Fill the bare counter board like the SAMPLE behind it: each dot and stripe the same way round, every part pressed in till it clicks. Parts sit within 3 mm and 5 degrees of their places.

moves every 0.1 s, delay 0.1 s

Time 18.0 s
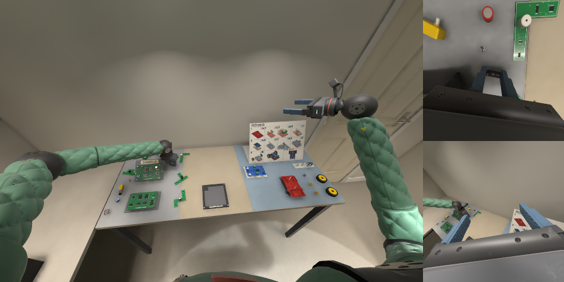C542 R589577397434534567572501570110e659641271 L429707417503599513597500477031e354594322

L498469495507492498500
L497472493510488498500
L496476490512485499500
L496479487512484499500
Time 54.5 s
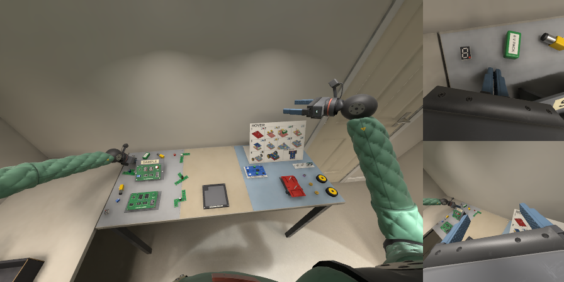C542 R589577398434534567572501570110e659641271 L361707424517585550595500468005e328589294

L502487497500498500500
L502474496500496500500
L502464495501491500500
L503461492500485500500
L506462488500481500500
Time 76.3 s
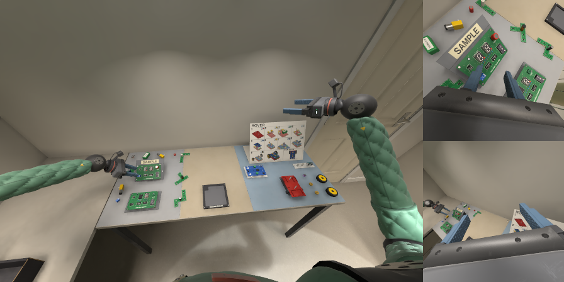C542 R589577398434534567572501570110e660641272 L383681387555575536555499416048e313576265

L467499545504481496500
L468500545504481496500
L468500545505481496500
L468500544505481496500
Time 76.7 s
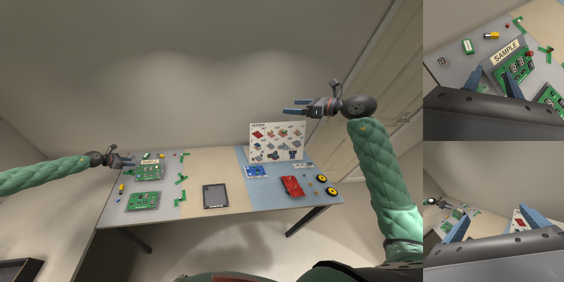C542 R589577398434534567572501570110e659641272 L369681406548569554575499434048e315580270

L467499545506480497500
L467499544506480498500
L468499545506480498500
L470502542506481498500
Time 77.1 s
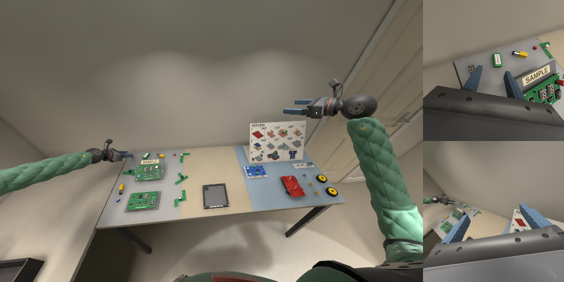C542 R589577398434534567572501570110e660641272 L354681425533563570590500457048e319583278

L478514531506483498500
L486527519505486499500
L494535508503491500500
L499533502
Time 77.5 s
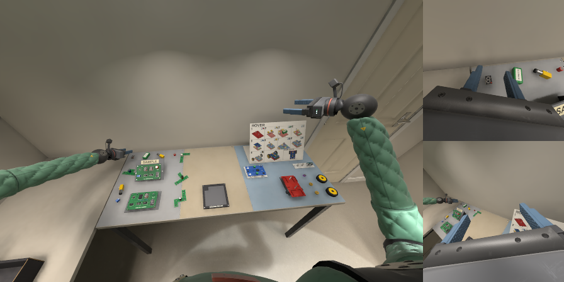C542 R589577398434534567572501570110e659641271 L347691435520557579597499476048e324590285

L501526498
L501517497
L501506498
hold
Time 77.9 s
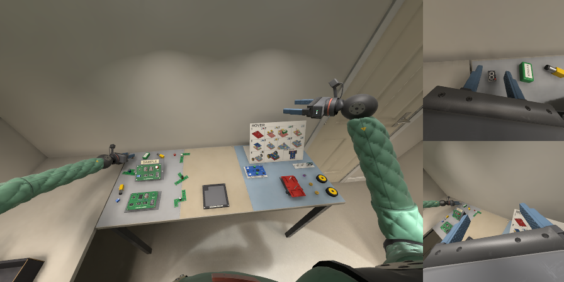C542 R589577397434534567572501570110e660641271 L347700435520557580597500476048e327600284

hold
hold
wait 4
L501497501503497500486
L502498503505493499500
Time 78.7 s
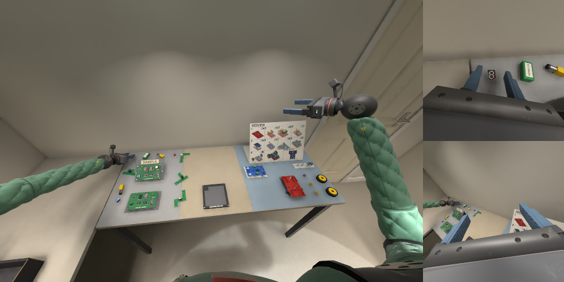C542 R589577398434534567572501570110e659641271 L347700435519557580597500477048e327600284

L504501505505489499500e508496518
L503502506504487499500e510487528
L502505505500487500500e512479534
L500506503496489501500e514473538
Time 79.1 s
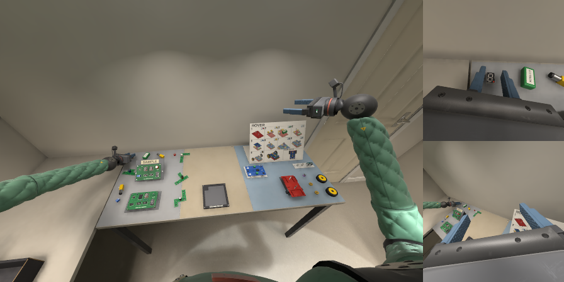C542 R589577398434534567572501570110e660641272 L348701437507551585600499492034e329594292

L499507501494492501500e515480534
L498507500496495500500e514490526
L500507498497498500500e511500516
L499503498e508504510
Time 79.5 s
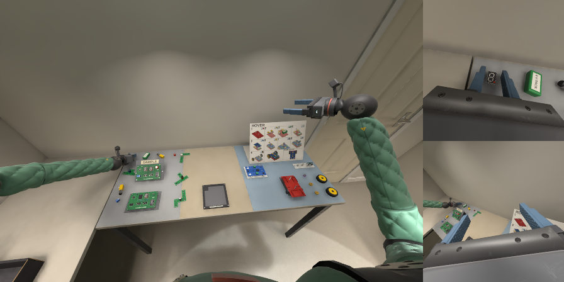C542 R589577397434534567572501570110e659641271 L348705438498557582600500502034e332587300

hold
L501499499
L501500499500500500466
L501499499
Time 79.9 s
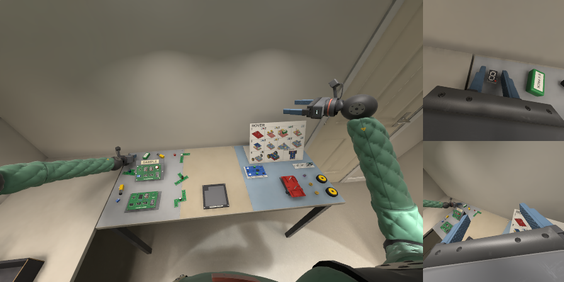C542 R589577397434534567572501570110e659641271 L348706438498558582600500502034e333588301

hold
hold
hold
hold
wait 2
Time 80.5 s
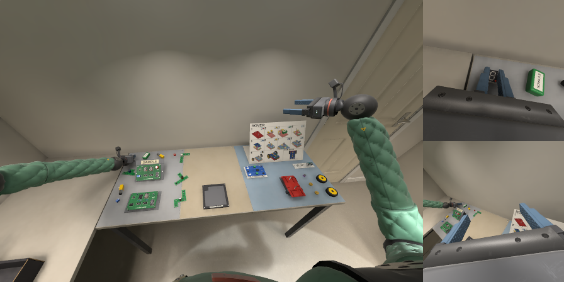C542 R589577397434534567572501570110e659641271 L348706438498558582600500502018e332587301

L500499499
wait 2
L501486497501500500500
L502471495502499500500
L503455491506499500500
L507448485509499500500
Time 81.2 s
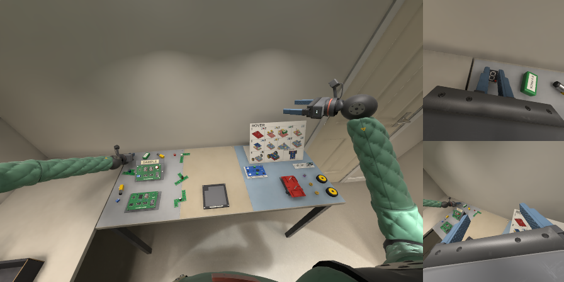C542 R589577397434534567572501570110e659641271 L349696436497554584600500503018e328581297

L513452473511499500500
L521462463511499500500
L525476455510500500500e485502470
L528485451509500501500
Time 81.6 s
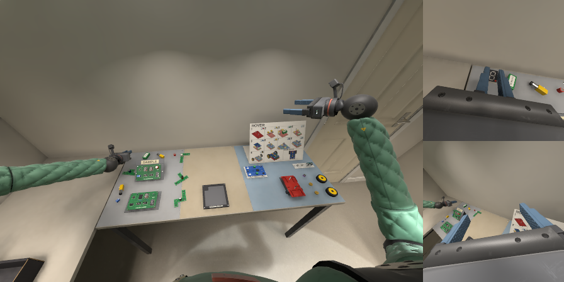C542 R589577398434534567572501570110e659641272 L357680420496541591600500505018e319577282

L528492450508499501500
L529495448506499500500
L529498449e494503482
L529501449500499500500e495500486
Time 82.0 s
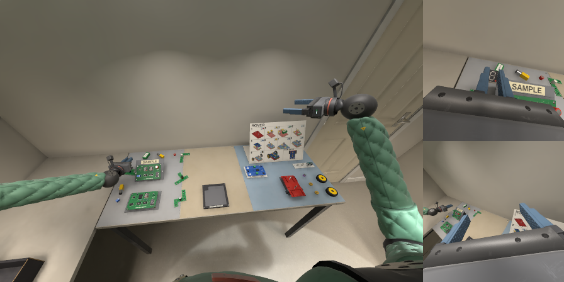C542 R589577398434534567572501570110e659641272 L369678399494535594600500506018e315578271

L529502449498499500500e496500488
L530505448497499500500
L529508449495499499500
L528512451493499499500
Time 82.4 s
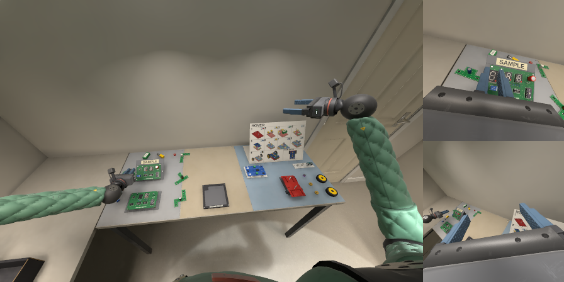C541 R589577398434534567572501570110e659641272 L380680381493539592600500508018e313578264

L528518452490499499500e501505500
L526524454489499499500e502506504
L523526460489499499500e504508508
L519526467491500499500e505509510
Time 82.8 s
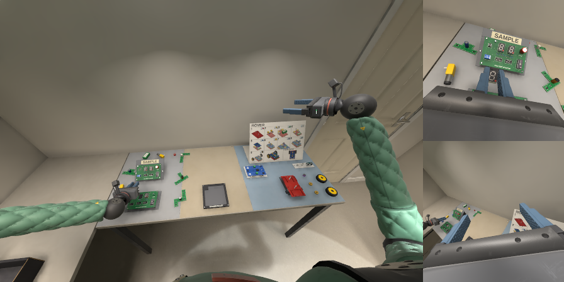C541 R589577398434534567572501570110e659641272 L391691361492553584600500510018e313581263

L513522478494500500500
L508518485496500500500
L503511493
L501505497
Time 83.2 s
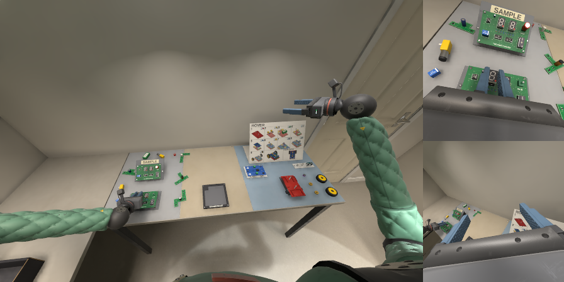C541 R589577398434534567572501570110e659641272 L394698356492557582600500509018e314584266

L500502499
hold
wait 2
L500500500
L500501500500499500500
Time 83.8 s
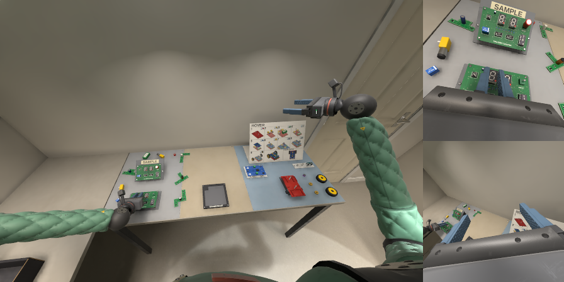C541 R589577398434534567572501570110e659641272 L394698356492557582600500509018e314585266

L500502500
L500502499
L500503499
L500503498
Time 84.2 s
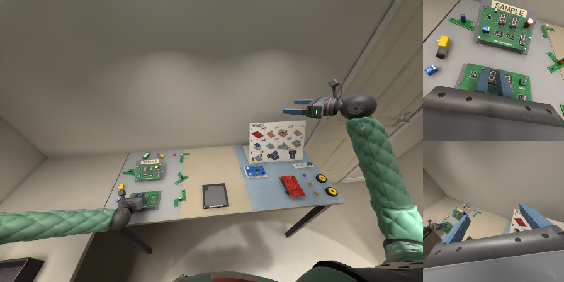C541 R589577398434534567572501570110e659641272 L394700356491557582599500510018e315586267

L500502499
hold
hold
L500503500
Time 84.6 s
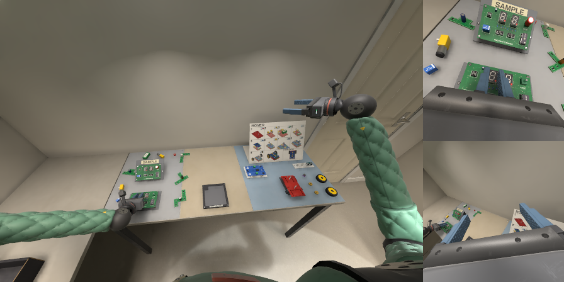C541 R589577398434534567572501570110e659641273 L394700357491557582599500510018e315586267

L500506500
L500508501
L499510501
hold
L499511501
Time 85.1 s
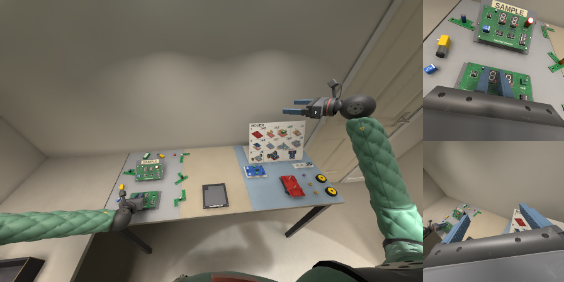C541 R589577399434534567572501570110e658641274 L394701358491556583599500510018e315587269

hold
hold
L500506501
L500503500
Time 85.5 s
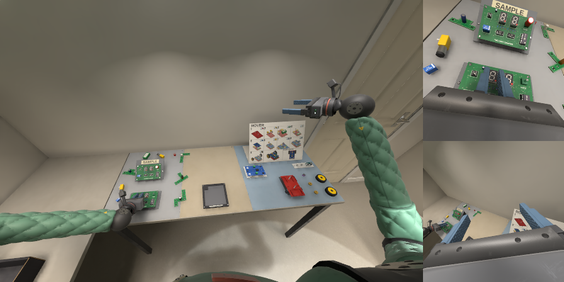C541 R589578399434534567572501570110e658641274 L394701357491555583599500511018e315587269

L500500500
L500497499
hold
hold
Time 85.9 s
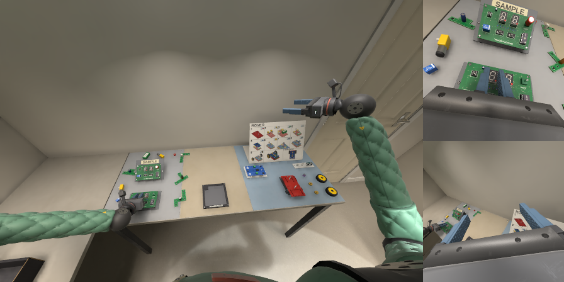C542 R589577398434534567572501570110e659641272 L394700356491557582599500510018e315586266

L501497499500500500510
L501497499500500500507
hold
L500497499
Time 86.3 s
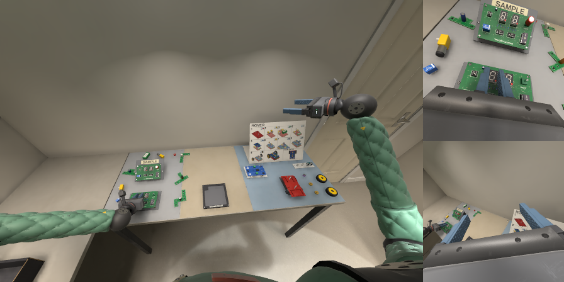C541 R589577398434534567572501570110e659641272 L394700356492557582599500510028e315586267

L500498499
L500495499
L499490499
L493486498500498500500
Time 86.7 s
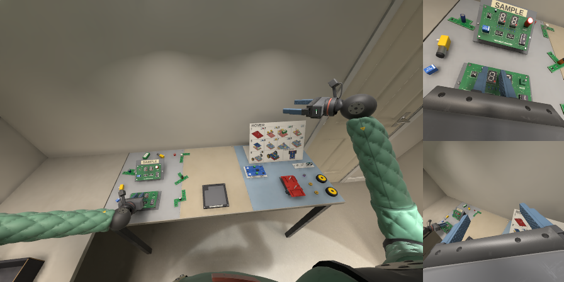C541 R589577398434534567572501570110e659641272 L394699356492557582599500510025e314585266

L488484497500495500500
L483486495499489500500e498493499
L481490495499484500515
L479494496500482500500
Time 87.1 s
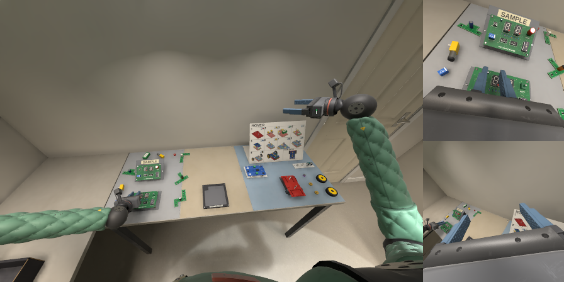C541 R589577398434534567572501570110e659641273 L389693355483558580598500521025e313582264

L479497495500481500500
L478498495500481500500
L478498494500481500500
L478499494500481500500
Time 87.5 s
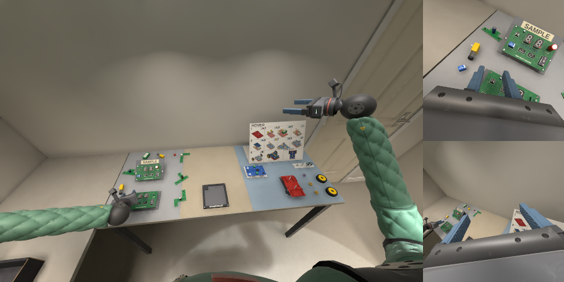C541 R589577398434534567572501570110e659641272 L379692353460558571587500549040e314584264

L479501494499481500500e505505512
L479503495499481500500
L479504495500481500500
L481506495500481500500
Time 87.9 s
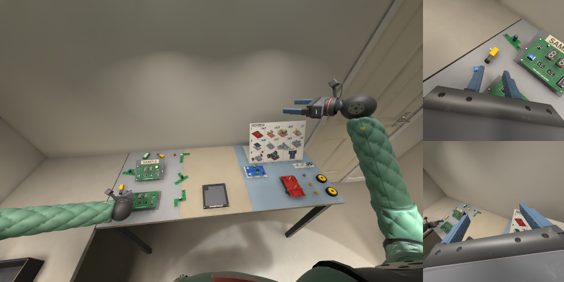C541 R589577398434534567572501570110e659641272 L371693352444559559573500569040e315586267

L483507496500482500500
L486508495499485500500
L489507496500489500500
L492507497500492500500
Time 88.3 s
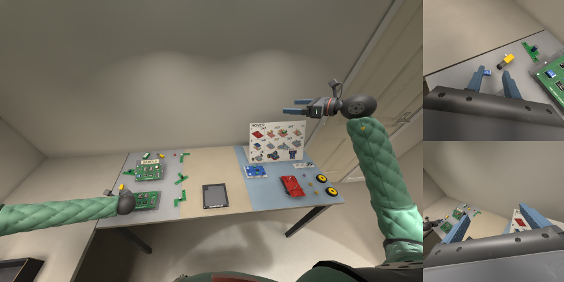C542 R589577398434534567572501570110e659641272 L364697350432559544555500584040e317589270

L494507498500495500500
L497504499
hold
L500499499
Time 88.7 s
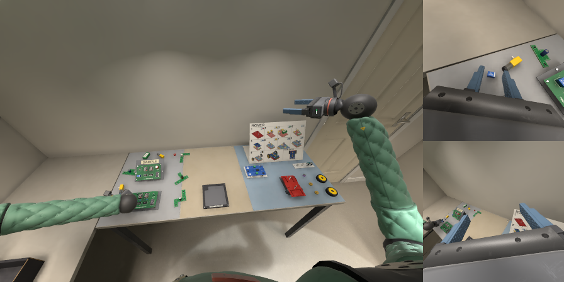C542 R589577398434534567572501570110e659641272 L362699350430559540549500587040e318591270

hold
L499500499500500500494
L494505502
L490510504
L492513503e503503507
L497512501
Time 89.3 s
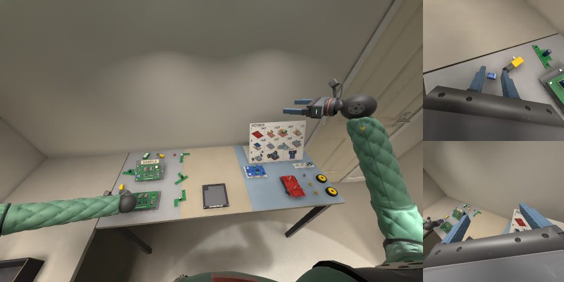C541 R589577398434534567572501570110e659641272 L359703351430559540549500587034e318592271

L500507500
L500503499
hold
L500499498500500500466
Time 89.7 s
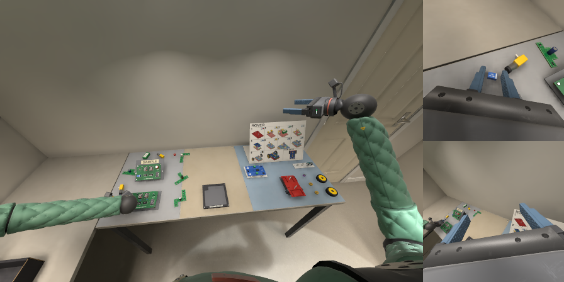C542 R589577398434534567572501570110e659641272 L359706351430559540549500587034e319592272

hold
L500499499
hold
hold
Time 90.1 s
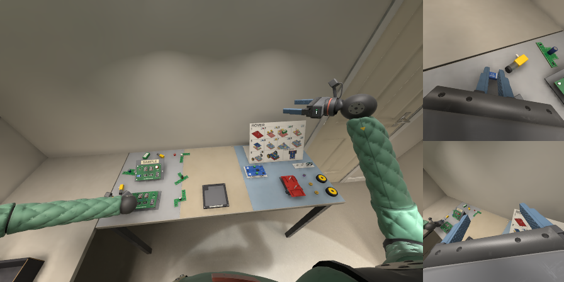C542 R589577398434534567572501570110e659641272 L359706351430559540549500587019e319593272

hold
L504489498500502500500
L509479496500504500500
L513476495500510500500
L515481495500515500500
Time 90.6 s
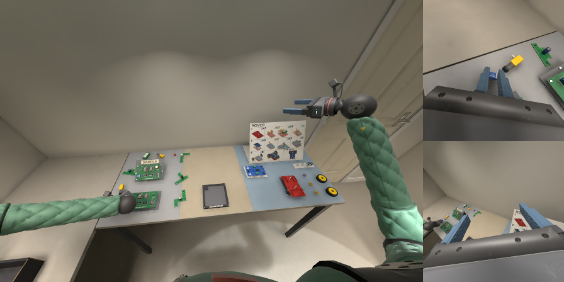C542 R589577398434534567572501570110e659641272 L362700350433559544555500583019e317589269

L515485495500518500500
L515487496501519499500
L514489496501519500500e493487488
L515490496500519500500
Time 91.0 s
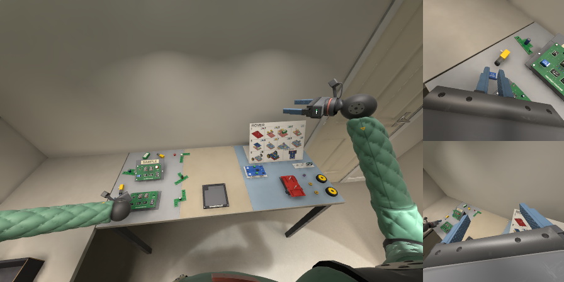C541 R589577398434534567572501570110e659641272 L368694349447559560575500566019e313584263

L517492496500519500500
L518494495500519500500
L518497494500519500500
L518499494500519500500
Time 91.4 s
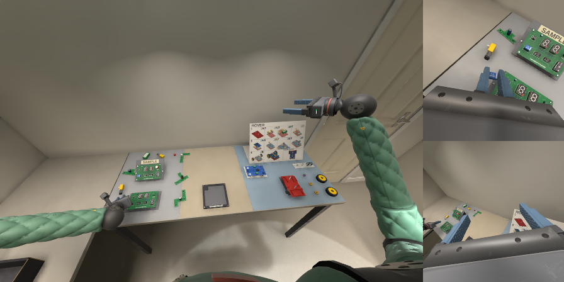C541 R589577398434534567572501570110e659641272 L377692347467559573591501541019e311580257

L518502494500519499500
L517503494500518499500
L515504495500516500500
L512505496500513500500e500498501
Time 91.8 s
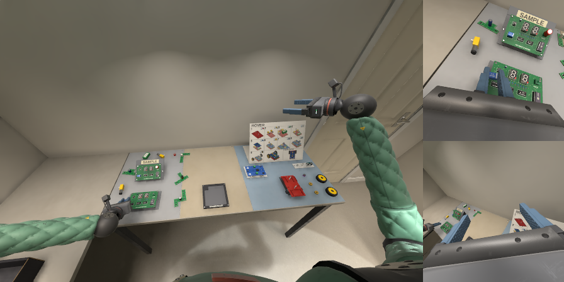C541 R589577398434534567572501570110e659641273 L383694345486560579599500517019e310579252

L508507497500509500500
L506508498500506500500
L503508498
L502505499
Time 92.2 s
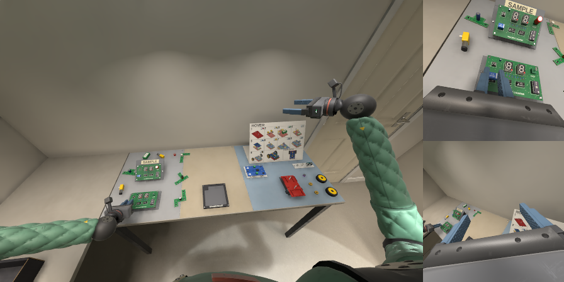C541 R589577398434534567572501570110e659641273 L385698344492560580600500510019e310579253

hold
hold
L500499499
hold
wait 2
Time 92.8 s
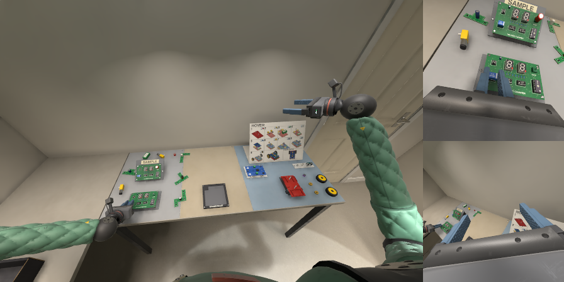C541 R589577398434534567572501570110e659641273 L385698345492560580599500510019e310580254

L500500500501501500500
L500501500
L500502499
L500503499
L500504499
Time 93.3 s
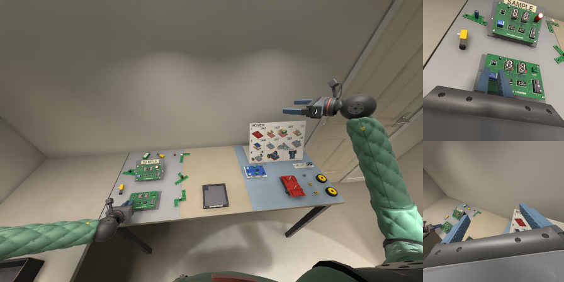C541 R589577398434534567572501570110e659641273 L385700345492559580600500509019e310581254

L501503499
L501502499
hold
L500501499
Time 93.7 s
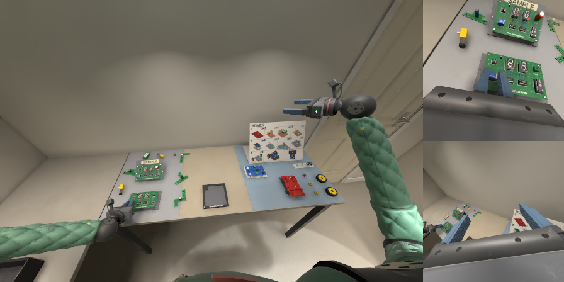C541 R589577399434534567572501570110e659641273 L385700345492559581600500509019e311581255

hold
L500502499
L500504500
L500506500
L500508501
L500510501
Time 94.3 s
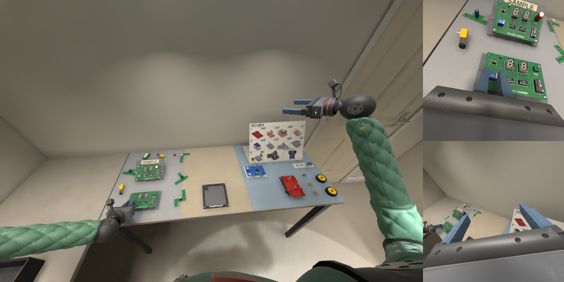C541 R589577399434534567572501570110e659641273 L385701346492558581600501510019e310582256

L500511501
L500511502
hold
L500510501
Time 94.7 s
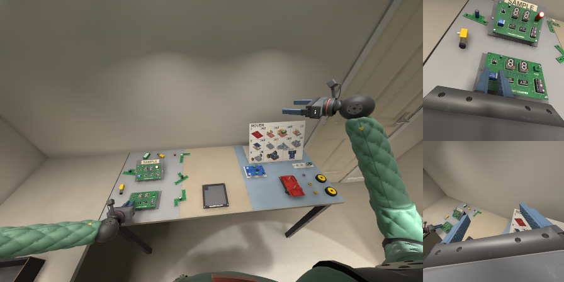C541 R589578399434534567572501570110e658641274 L385701346492558581600501510019e310582256

L500507501
L500503500
L500500499
L500498499
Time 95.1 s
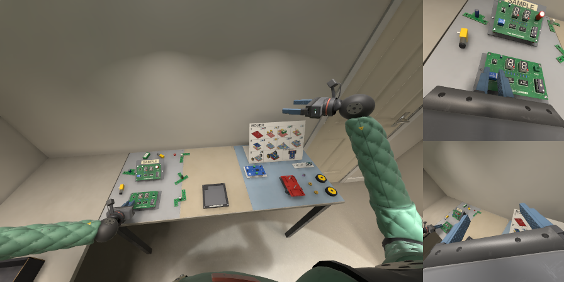C541 R589577399434534567572501570110e659641273 L385701345492559581600500509019e311582255

L501497499
hold
hold
hold
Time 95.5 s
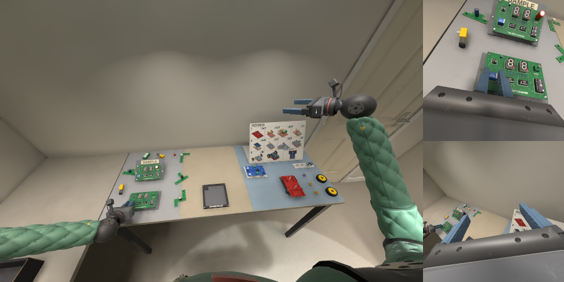C541 R589577398434534567572501570110e659641272 L385701345492559580600500509019e311581254

L501497499499500500510
L501497499499500500506
hold
hold
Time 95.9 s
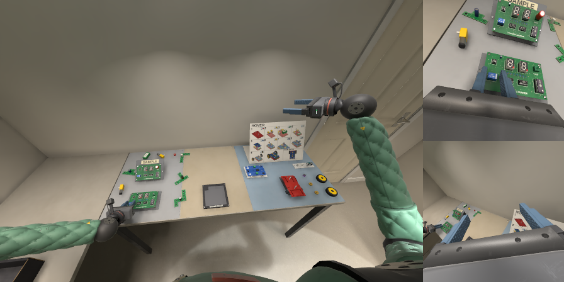C541 R589577398434534567572501570110e659641272 L386700345492560580600500509025e311581254

L500498499
L500493499
L500487500
L503482507e499493503
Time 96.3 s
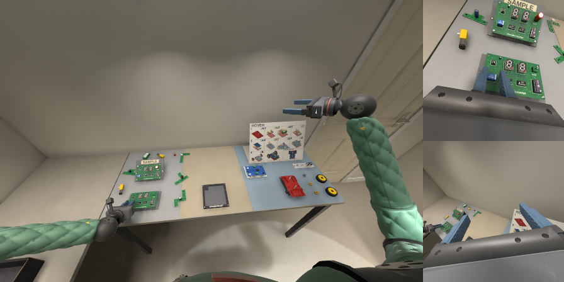C541 R589577398434534567572501570110e659641272 L386698345492560580600500509025e310580253

L507478515500499500500e501493512
L513472528501497500500
L517469538501496500513
L521472544500495500500
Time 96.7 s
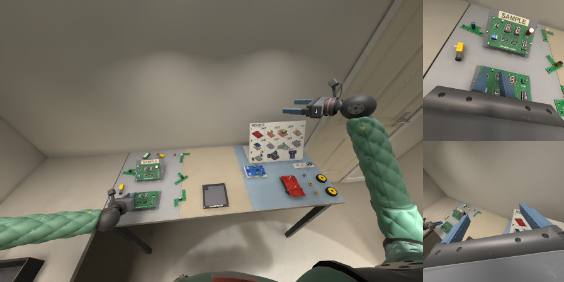C541 R589577399434534567572501570110e659641273 L390687356490559580599500513029e311577259

L523477547500495500500
L524482550501495500500e519506552
L522488549501495500500e521505553
L523491550500495500500
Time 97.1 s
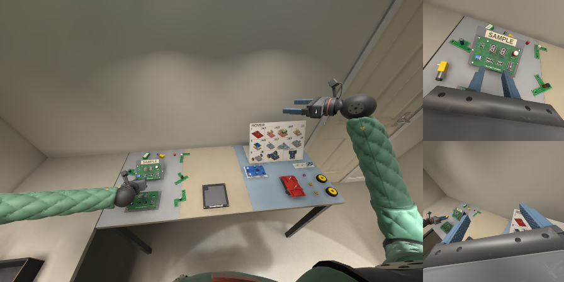C542 R589577398434534567572501570110e659641272 L399680376484559579598500520038e317579278

L523494549500495500500
L523495550501495500500
L523497550501495500500e532509550
L523498552500495500500e534507550
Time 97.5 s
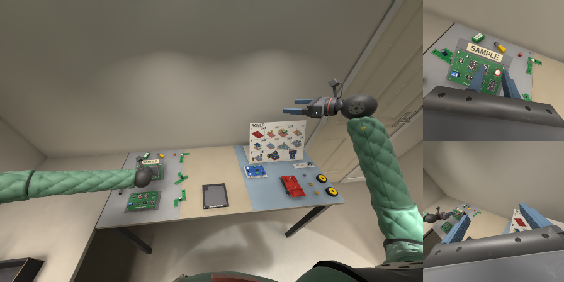C542 R589577398434534567572501570110e659641272 L410679400478559578596500528038e328583297

L523499551500495501500e536507548
L523500551500495500500e538510545
L523501550501495500500e539509543
L522505549501495500500
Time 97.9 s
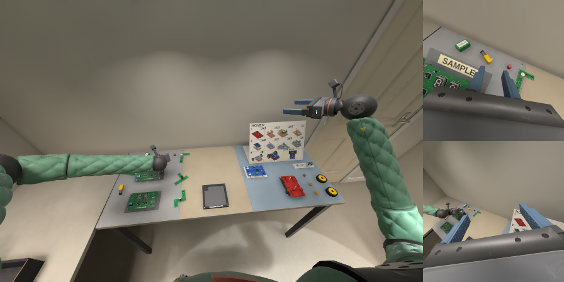C542 R589578398434534567572501570110e659641271 L418680419473559576594500534038e342585314

L522509549501495500500
L518519541500496500500
L515529533500496500500
L508534519500496500500
